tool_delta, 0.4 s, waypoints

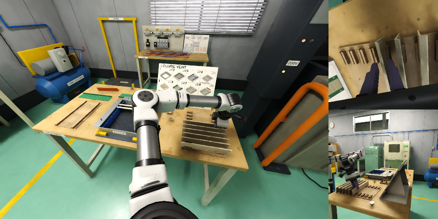R 301 500 478, 7 94 34, -19 35 -92, 19. Base. Head 0 39. Camera 551, 0 63 78, 100 0 0

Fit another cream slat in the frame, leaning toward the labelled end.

R500500501500500500481 B500500500
